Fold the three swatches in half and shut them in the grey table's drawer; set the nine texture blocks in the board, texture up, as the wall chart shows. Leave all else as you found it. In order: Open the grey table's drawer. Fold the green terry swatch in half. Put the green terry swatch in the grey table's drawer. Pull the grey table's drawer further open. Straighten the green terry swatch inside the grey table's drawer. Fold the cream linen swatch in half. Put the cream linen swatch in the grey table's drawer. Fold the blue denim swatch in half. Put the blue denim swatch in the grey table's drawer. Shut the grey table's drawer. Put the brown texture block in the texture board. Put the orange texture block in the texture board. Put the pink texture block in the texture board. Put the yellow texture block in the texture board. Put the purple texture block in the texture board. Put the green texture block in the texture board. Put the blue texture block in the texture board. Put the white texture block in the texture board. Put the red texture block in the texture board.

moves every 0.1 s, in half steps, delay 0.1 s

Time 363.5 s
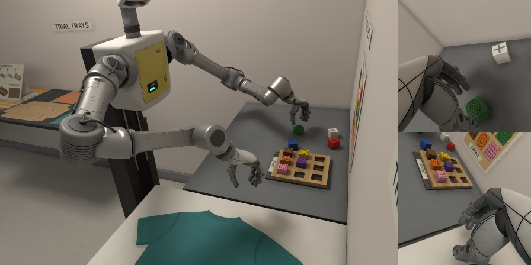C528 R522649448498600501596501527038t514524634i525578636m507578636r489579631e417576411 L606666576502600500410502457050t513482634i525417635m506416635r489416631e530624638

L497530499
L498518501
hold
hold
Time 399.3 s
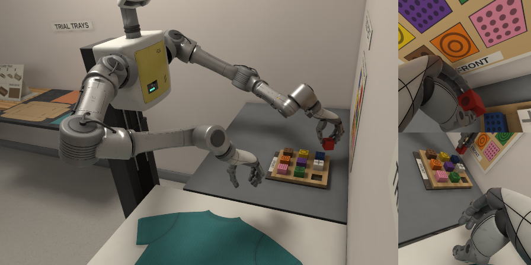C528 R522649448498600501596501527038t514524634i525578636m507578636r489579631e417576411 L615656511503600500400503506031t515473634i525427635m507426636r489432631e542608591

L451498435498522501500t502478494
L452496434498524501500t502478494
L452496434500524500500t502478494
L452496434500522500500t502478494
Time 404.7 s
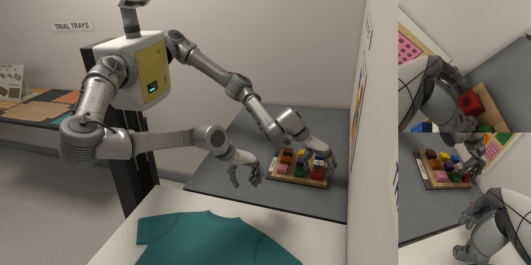C528 R522649448498600501596501527038t514524634i525578636m507578636r489579631e417576411 L594669480503600499408503540050t513482634i525417636m507416636r489416631e532611572

L493440514
L484446532500502500500e524492539
L474460554501504502500
L464474571501504502500
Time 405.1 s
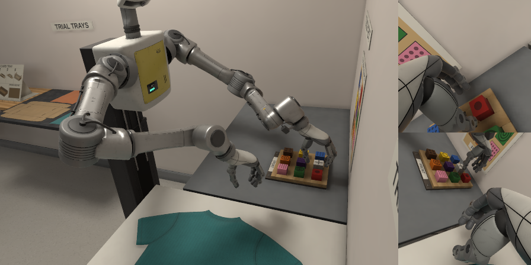C528 R522649448498600501596501527038t514524634i525578636m507578636r489579631e417576411 L593658482503600498409503541050t513482634i525417636m507416636r489416631e536609578

L459482580501504502500
L458486581501504502500
L459488580501504502500
L458488581501504502500e504512582
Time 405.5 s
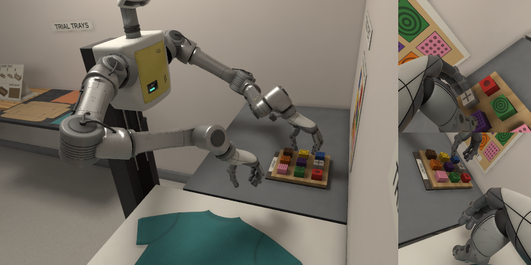C528 R522649448498600501596501527038t514524634i525578636m507578636r489579631e417576411 L584653499503600498410503544050t513482634i525417636m507416636r489416631e539616600

L458488581501506502500
L458488581
L458488581503504501500
L460486582503504501500
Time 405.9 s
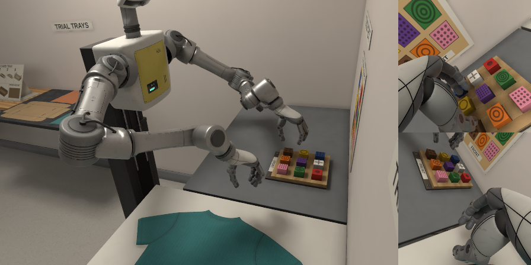C528 R522649448498600501596501527038t514524634i525578636m507578636r489579631e417576411 L575650516503600498411503546050t513482634i525417636m507416636r489416631e539618618

L459486580501506502500
L458488581501506502500e490498579
L458488583e489494577
L460488582501504502500
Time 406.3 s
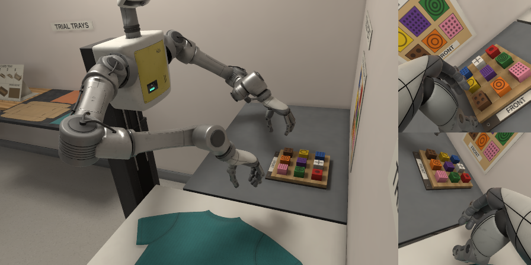C528 R522649448498600501596501527038t514524634i525578636m507578636r489579631e417576411 L568648530503600498413503549050t513482634i525416636m507416636r489416631e537619630

L460488577501504502500
L462488570501504502500
L466490561501504502500
L473492552
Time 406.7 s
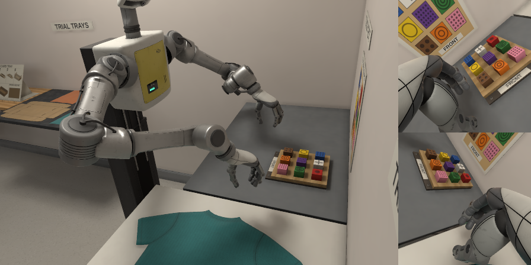C528 R522649448498600501596501527038t514524634i525578636m507578636r489579631e417576411 L560645546502600498414503551050t513482634i525417636m507416636r489416631e532618646

L479494540503502501500
L485494529
L491496519
L493498510
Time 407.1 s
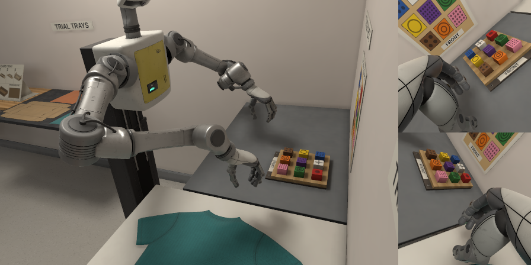C528 R522649448498600501596501527038t514524634i525578636m507578636r489579631e418576411 L555644554502600499415503553050t513482634i525416636m507416636r489416631e529616655

hold
hold
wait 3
L500500500
hold
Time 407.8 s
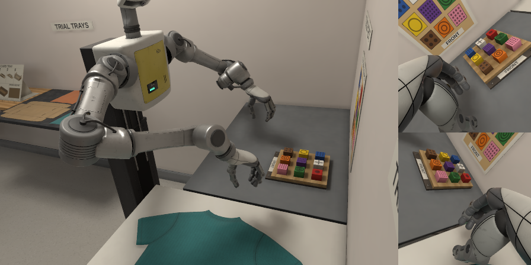C528 R522649448498600501596501527038t514524634i525578636m507578636r489579631e418576411 L555644555502600499415502553050t513482634i525416636m507416636r489416631e529616656

hold
hold
hold
hold
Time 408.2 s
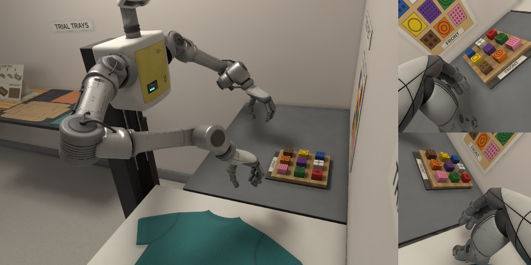C528 R522649448498600501596501527038t514524634i525578636m507578636r489579631e418576411 L555644555502600499415502553050t513482634i525416636m507416636r489416631e529616656

hold
hold
hold
hold
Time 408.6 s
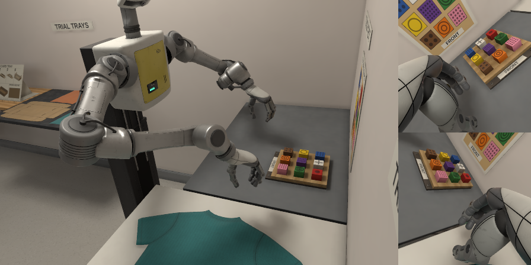C528 R522649448498600501596501527038t514524634i525578636m507578636r489579631e418576411 L555644555502600499415502553050t513482634i525416636m507416636r489416631e529616656

done
